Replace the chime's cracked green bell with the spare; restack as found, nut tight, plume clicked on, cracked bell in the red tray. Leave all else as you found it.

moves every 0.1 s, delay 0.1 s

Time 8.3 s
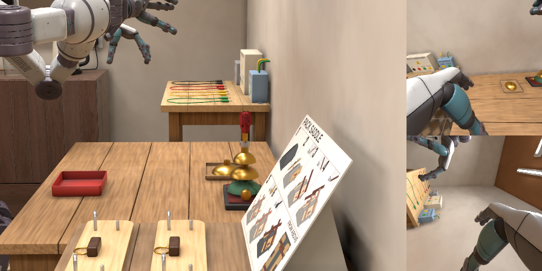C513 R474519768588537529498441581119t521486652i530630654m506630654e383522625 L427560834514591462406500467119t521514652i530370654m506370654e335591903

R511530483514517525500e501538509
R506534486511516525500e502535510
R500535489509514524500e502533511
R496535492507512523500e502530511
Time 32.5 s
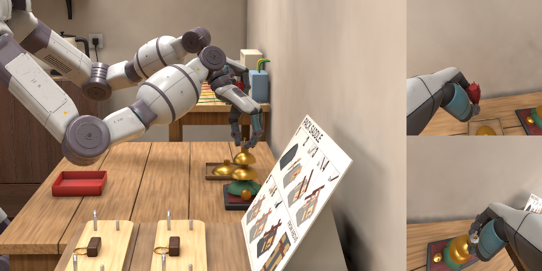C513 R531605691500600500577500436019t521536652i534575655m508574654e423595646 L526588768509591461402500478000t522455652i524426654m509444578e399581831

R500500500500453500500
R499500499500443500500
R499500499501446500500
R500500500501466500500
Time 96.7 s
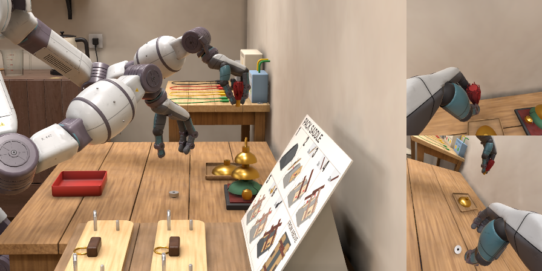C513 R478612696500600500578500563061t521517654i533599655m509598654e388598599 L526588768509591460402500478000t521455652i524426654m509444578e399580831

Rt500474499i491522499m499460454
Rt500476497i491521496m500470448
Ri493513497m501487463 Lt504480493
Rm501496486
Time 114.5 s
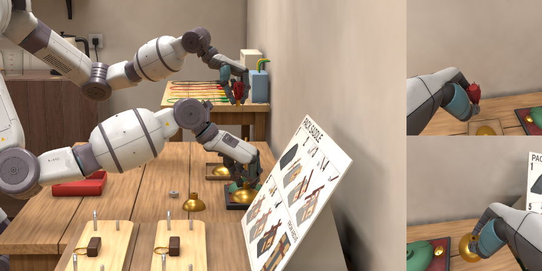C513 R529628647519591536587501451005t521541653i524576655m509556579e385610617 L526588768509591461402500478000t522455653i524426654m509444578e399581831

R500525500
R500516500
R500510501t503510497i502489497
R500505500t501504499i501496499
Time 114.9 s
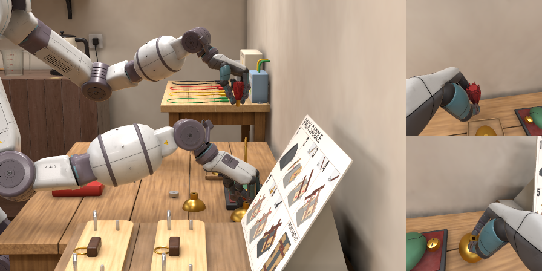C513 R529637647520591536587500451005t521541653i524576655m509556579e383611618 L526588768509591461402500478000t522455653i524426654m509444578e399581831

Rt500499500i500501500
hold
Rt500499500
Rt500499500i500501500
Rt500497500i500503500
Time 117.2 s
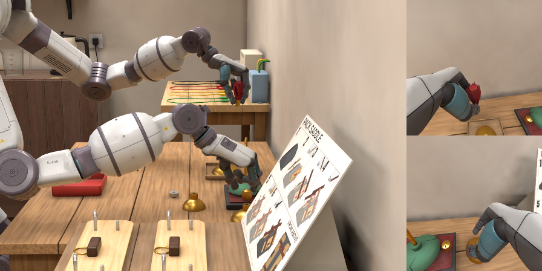C513 R527626655518591537591499458018t521532653i523585655m509555593e385610618 L526588768509591461402500478000t522455653i524426654m509444578e399580831

R497490546500490500500
R501496543500492500500e512499512
R505502539e512500515
R507504529501498500500e510501516
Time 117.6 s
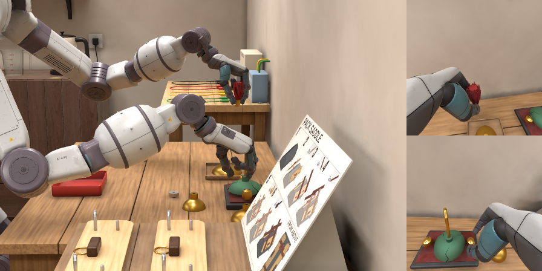C513 R526623674513592538595499470018t521532653i523585655m509555593e390610623 L526588768509591461402500478000t522455653i524426654m509444578e399580831

R505504519e507502513
R502502509
R501500503
hold
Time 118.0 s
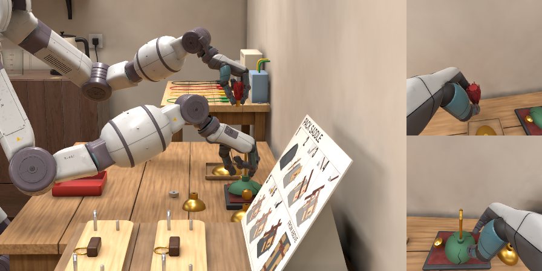C513 R528624681512591539596500471018t521532653i523585655m509555593e393611628 L526588768509591460402500478000t522455653i524426654m509444578e399581831

hold
hold
R502503507
R504506515
R506508521
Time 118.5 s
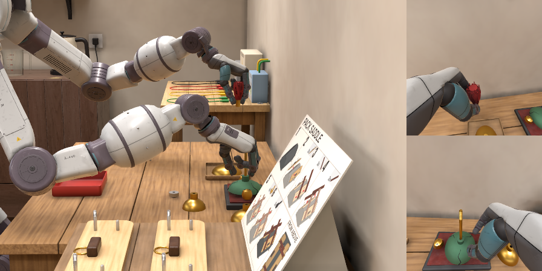C513 R529625683512591539596500471018t521532653i523585655m509555593e394611630 L526588768509591461402500478000t522455653i524426654m509444578e399581831

R507510522t500501500i500498500
R505512516t500502500i500497500
R502512507t501507499i501492498m500500498
R500507501t500500501i500498500m500499500
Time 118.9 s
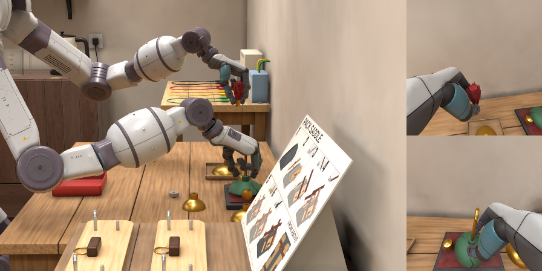C513 R531629691512591539596500471015t521533653i523583655m509555593e395612635 L526588768509591461402500478000t522455653i524426654m509444578e399581831

Rt500499500i500501500m500500501
Rm500500501
Rt500501500i500499500
Rt500505500i500496500
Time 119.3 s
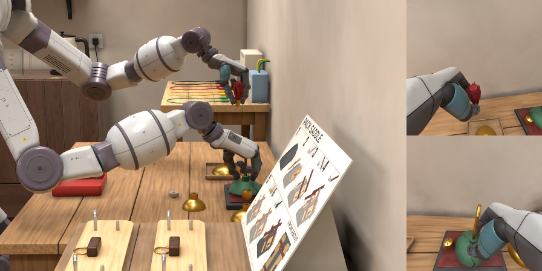C513 R531631691512591539596500471015t521533653i523582655m509554593e395612635 L526588768509591461402500478000t522455653i524426654m509444578e399581831

hold
Rt500505500i501496500
Rt500504500i501496500
Rt500504500i500501500 Lt504479492
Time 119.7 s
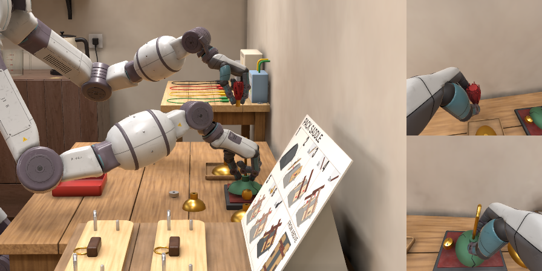C513 R531631691512591539596500471008t522538653i523579655m509554593e395612635 L526588768509591460402500478000t522455653i524426654m509444578e399581831

Rt499500500i500499500
Rt500505498i500494498m500500498
Rt501510497i502487496m500499496
Rt501514496i502484495
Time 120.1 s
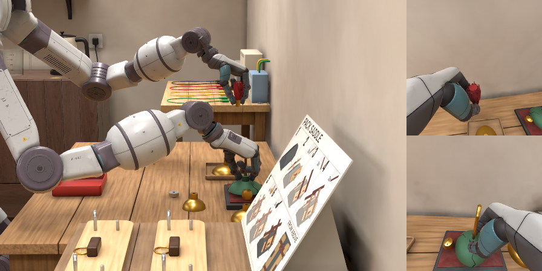C513 R531631691512591539596500471005t521540653i523577655m509554592e395612635 L526588768509591460402500478000t522455652i524426654m509444578e399581831

Ri502486496m500500496
Rt502513496m500500496
Rm500500496
Rt502513496m500500496
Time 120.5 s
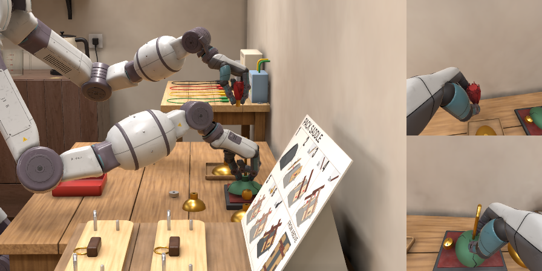C513 R531631691512591539596500471004t521541653i524576654m509554587e395612635 L526588768509591460402500478000t522455652i524426654m509444578e399581831

R500500500m500500496
R500499500
R500492500m500500496
R500483500
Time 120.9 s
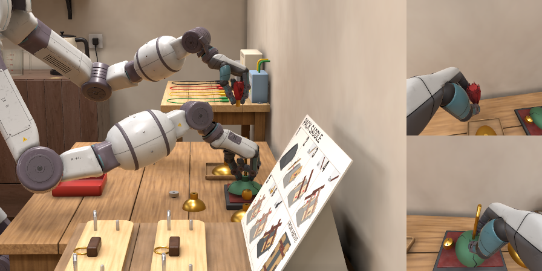C513 R531631691512591539596500471004t521541653i524576654m509554583e395612635 L526588768509591460402500478000t522455652i524426654m509444578e399581831

R500475500
R500472500m500501498
R500470500500500501500
R500470500
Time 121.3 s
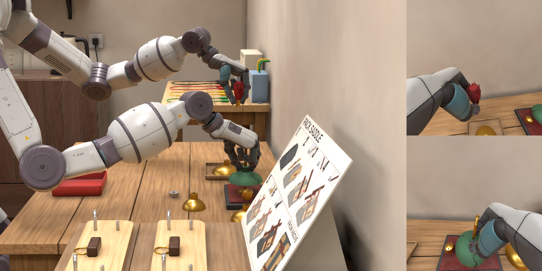C513 R531622691513591539596499470004t521541652i524576655m509554580e397611635 L526588768509591460402500478000t522455652i524426654m509444578e399581831

R500471500e511492496
R500471500
R500471499
R500471500
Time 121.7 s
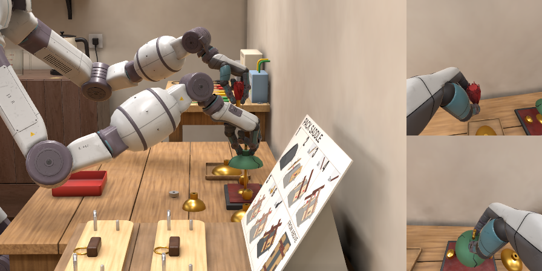C513 R531608691512591539595500470004t521541652i524576655m509555579e403607634 L526588768509591460402500478000t522455652i524426654m509444578e399580831

R500470500
R500471500
R500471500t503513497m500501500
R500471500
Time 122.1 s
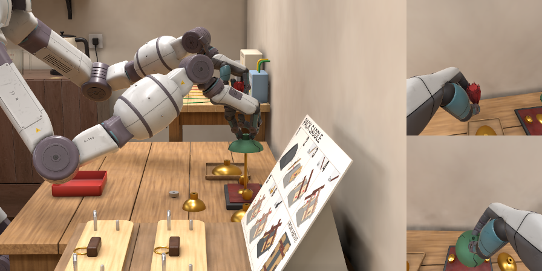C513 R531596691512591539596500470004t521541652i524576655m509555579e408604635 L526588768509591460402500478000t522455652i524426654m509444578e399580831

R500471499
R497472500
R484479504
R468487508
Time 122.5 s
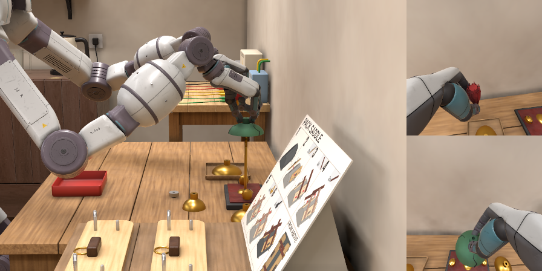C513 R530586691512591539596500470005t521541653i524576655m509556579e412601635 L526588768509591460402500478000t522455652i524426654m509444578e399580831

R455495510500498500500e479513492
R449501511500495500500e474515489
R448507512500490501500e471515486
R451511512500485501500
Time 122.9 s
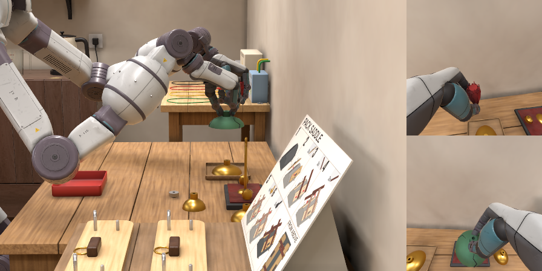C513 R514583694511591539596499473005t521541653i524576655m509556579e404605632 L526588768509591460402500478000t522455652i524426654m509444578e399581831

R456513511500482501500t504513496
R460514510501481501500
R461514509501480501500
R461514509501480501500
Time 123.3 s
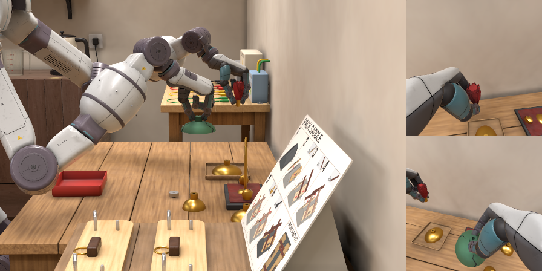C513 R492589700500592540600500500005t522541653i524576655m509556579e390610623 L526588768509591460402500478000t522455652i524426654m509444578e399581831

R462514509501481501500
R462514510501481501500
R462514509500480501500
R461514510500480500500
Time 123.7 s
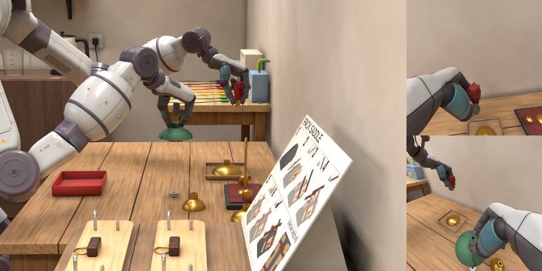C513 R475595703489592539596500527005t522541653i524576655m509556579e381611616 L526588768509591460402500478000t522455652i524426654m509444578e399581831

R462514510501481501500
R462514510501481501500
R462514510501480501500
R461515510501480501500
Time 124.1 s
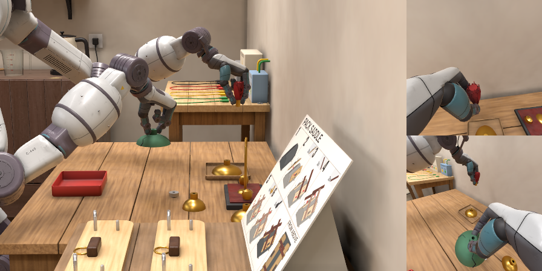C513 R461600707480592535587500549005t522541653i524576655m509556579e376611611 L526588768509591460402500478000t522455652i524426654m509444579e399581831

R461515510501481501500
R461514511501481501500e488499493
R461513511501480501500e490500495
R462514511500480500500
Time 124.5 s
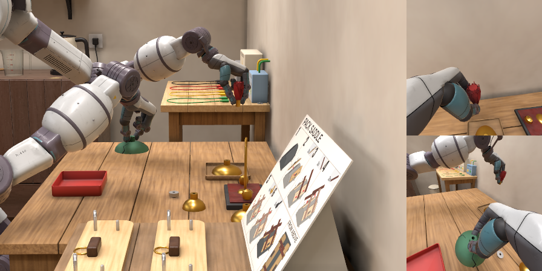C513 R444606711471591528570500571005t522541653i524576655m509556579e370610606 L526588768509591460402500478000t522455652i524426654m509444578e399581831

R462515511500481500500
R460515511500481501500
R457516512501482501500
R454518512501484501500e485503500
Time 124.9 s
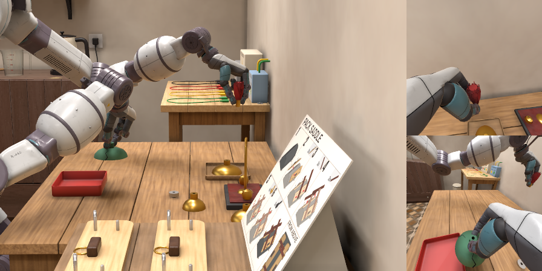C513 R425613715464592517544500590005t522541653i524576655m509556579e366610604 L526588768509591461402500478000t522455652i524426654m509444578e399581831

R453520512500488501500e477505501
R456519511500493501500e474505500
R466515508
R477510505
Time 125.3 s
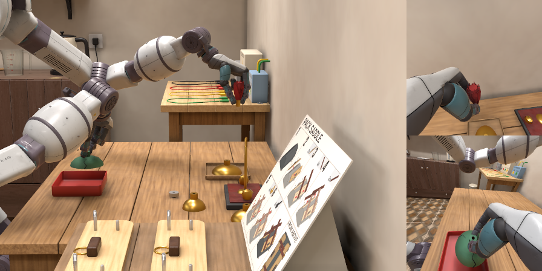C513 R408620719461591512531500595005t522541653i524576655m509556579e358611604 L526588768509591460402500478000t522455652i524426654m509444578e399580831

R490505503
R497502501
Rt501513496
hold
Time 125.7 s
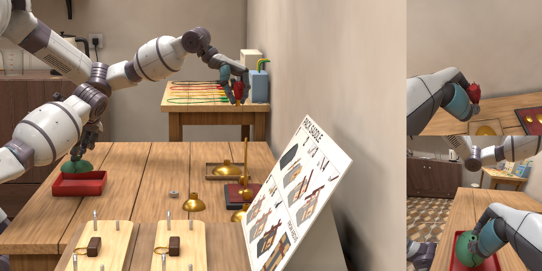C513 R402623721461591512531500595005t522541653i524576655m509556579e354611603 L526588768509591460402500478000t522455652i524426654m509444578e399581831

hold
R503503495
R505509490
R505519489
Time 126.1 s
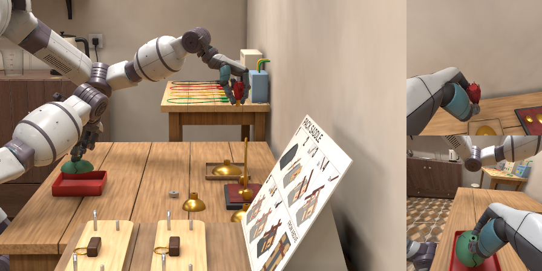C513 R402624720461591512531500595005t521541653i524576655m509556579e353611603 L526588768509591460402500478000t522455652i524426654m509444578e399581831

R504526491
R502524495
R501518498
R500512500500500499500
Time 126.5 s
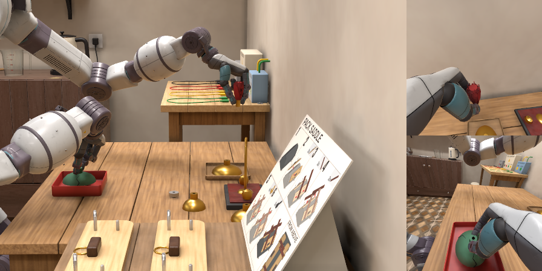C513 R404634716461591512531500595005t521541653i524576655m509556579e349610599 L526588768509591461402500478000t522455652i524426654m509444578e399581831

R500509500t502510497i502490497
R500504500t501503499i501496499
R500501500t500499500i500501500
hold
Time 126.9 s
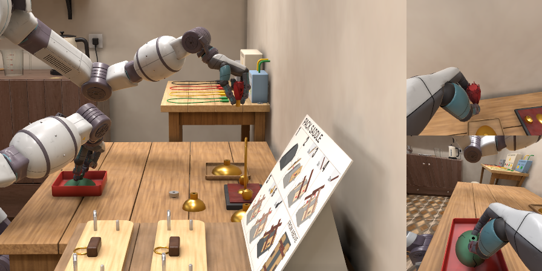C513 R404637716461591512531500595006t521540653i524577655m509556579e348610599 L526588768509591460402500478000t522455652i524426654m509444579e399581831

Ri499501500
Rt500499500
Rt500497500i499503500
Rt500493500i499507500m500498503
Rm500499504
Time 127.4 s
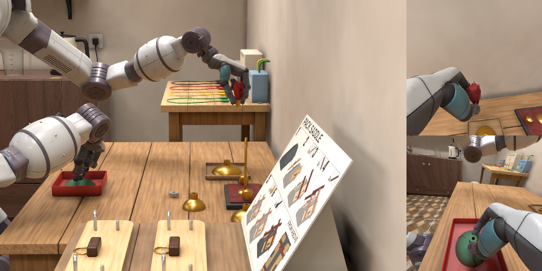C513 R404637716461591512531500595010t521537653i523579655m509556579e349610599 L526588768509591460402500478000t522455652i524426654m509444578e399581831

Ri500504500m500499509
Rm500499509
Rm500500507
Rm500500506
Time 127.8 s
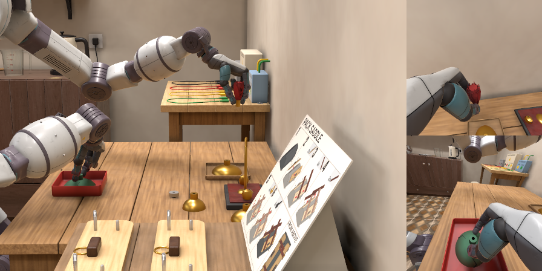C513 R404637716461591512531500595017t521532653i523585655m509554587e349610599 L526588768509591460402500478000t522455652i524426654m509444578e399581831

Rm500500503
hold
Rm500500501
hold
R500499500 L500499501
R500492500e501501502 L500495503
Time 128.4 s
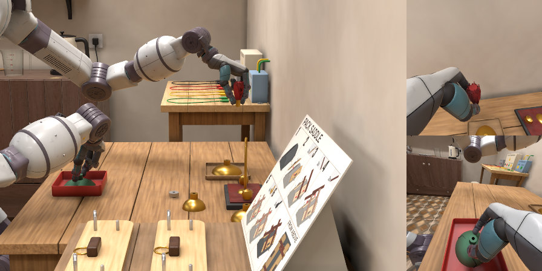C513 R404637716461591512531500595017t521532653i523585655m509554593e349610599 L526588768509591460402500478000t522455652i524426654m509444578e399581831

R501482500e505501502 L500489506t503480493
R504471501500501500500e512501503 L500485509
R511465503500503500500e517502505 L500484510
R526472508500508500500 L500484510
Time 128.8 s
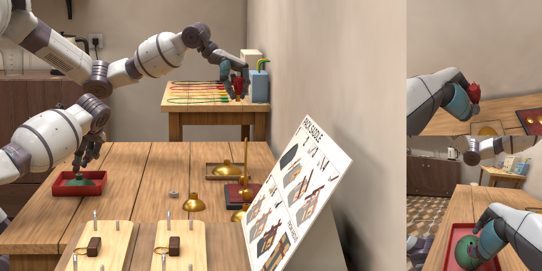C513 R405628717462591513532500595017t521532653i523585655m509554593e351610600 L526583771509591460402500478000t522455652i524426654m509444578e400579832

R541484512500514501500 L500484510
R550495514500517501500 L500486509
R552499515500518500500 L500487508
R553501515500518499500e515512530 L500492505
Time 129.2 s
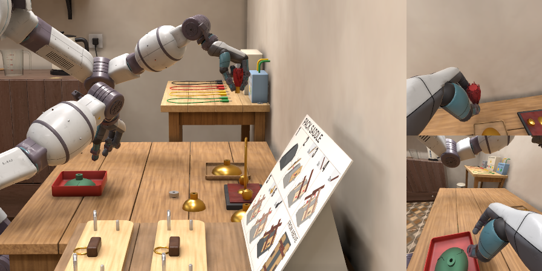C513 R423622722464591520550500587017t521532653i523585655m509554593e359613607 L526577775509591461402500478000t522455653i524426654m509444578e401576835

R553501515500518499500e515511532
R552502515500518499500e516510532
R552502515500518499500e516508532
R553502515500519499500 L500500500
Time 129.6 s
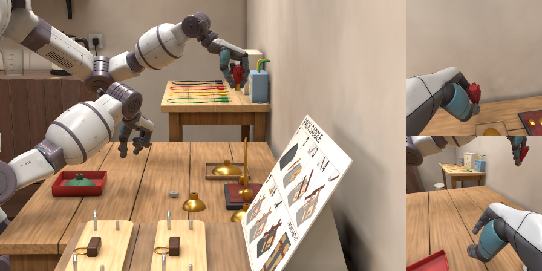C513 R448622730471591530573501569017t521532653i523585655m509554593e369618624 L526576776509591461402500478000t522455653i524426654m509444578e401575835

R553501515499519499500
R552502516499518498500
R552501516500518498500
R552502516500518499500
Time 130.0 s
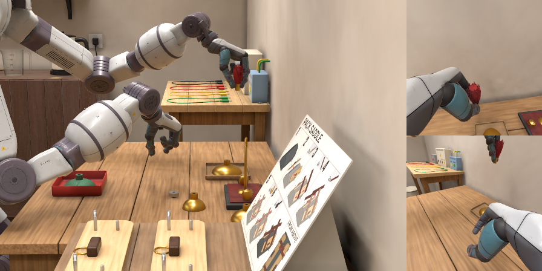C513 R468623736479591536586501550017t521532653i523585655m509554593e375620634 L526575776509591461402500478000t522455653i524426654m509444578e401575835

R552502516499519499500e524497528
R552502516499519498500e531492518
R552502516499518498500e536487510
R552502516500518499500e538484509
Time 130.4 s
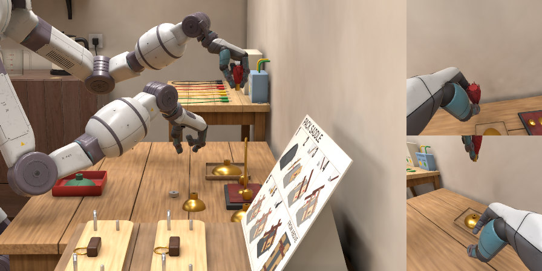C513 R493623744490591540597501523017t521532653i523585655m509554593e390617647 L526576776509591461402500478000t522455653i524426654m509444578e401575835

R551502516500518499500e542479504
R548510515500515499500e537480505
R543516512499510498500e531482506
R531518509500505499500e523485502
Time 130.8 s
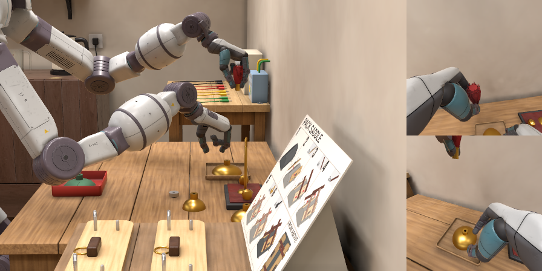C513 R511625750498591541600501504017t521532653i523585655m509554593e403610649 L526575776509591461402500478000t522455653i524426654m509444578e401575835

R520515505500502499500e514491500
R509510502e505497500
hold
R500500500
